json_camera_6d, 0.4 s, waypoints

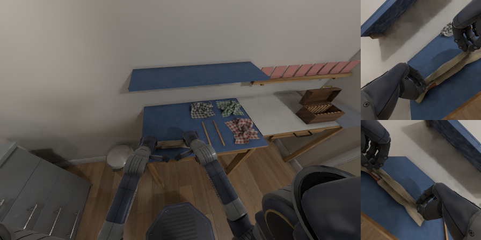R 31 127 690, -9 42 90, -28 -88 38, 0, tips 15 43 122, 21 56 125, 4 55 124, -12 51 122, -27 53 109. L -142 145 667, 1 41 91, 1 91 -41, 0, tips 16 -43 123, 21 -56 125, 4 -54 124, -12 -51 121, -28 -53 109. Base. Head -9 49. Camera 1443, 0 -66 -75
{"right": {"position": [0.031, 0.127, 0.690], "rotation": [-0.955, 0.218, -0.202, -0.281, -0.880, 0.382], "gripper": 0.000, "thumb": [0.015, 0.043, 0.122], "index": [0.021, 0.056, 0.125], "middle": [0.004, 0.055, 0.124], "ring": [-0.012, 0.051, 0.122], "little": [-0.027, 0.053, 0.109]}, "left": {"position": [-0.142, 0.145, 0.667], "rotation": [1.000, -0.011, -0.005, 0.008, 0.911, -0.413], "gripper": 0.000, "thumb": [0.016, -0.043, 0.123], "index": [0.021, -0.056, 0.125], "middle": [0.004, -0.054, 0.124], "ring": [-0.012, -0.051, 0.121], "little": [-0.028, -0.053, 0.109]}, "base": [0.000, 0.000, 0.000], "head": [-0.149, 0.850]}

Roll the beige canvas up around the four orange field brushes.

{"right": {"position": [0.032, 0.137, 0.692], "rotation": [-0.955, 0.222, -0.196, -0.279, -0.896, 0.344], "gripper": 0.000, "thumb": [0.016, 0.051, 0.119], "index": [0.020, 0.049, 0.122], "middle": [0.004, 0.053, 0.123], "ring": [-0.012, 0.051, 0.122], "little": [-0.027, 0.053, 0.109]}, "left": {"position": [-0.142, 0.155, 0.670], "rotation": [1.000, -0.006, 0.000, 0.005, 0.929, -0.369], "gripper": 0.000, "thumb": [0.017, -0.051, 0.119], "index": [0.021, -0.049, 0.123], "middle": [0.004, -0.053, 0.123], "ring": [-0.012, -0.051, 0.122], "little": [-0.027, -0.053, 0.109]}, "base": [0.000, 0.000, 0.000], "head": [-0.151, 0.850]}
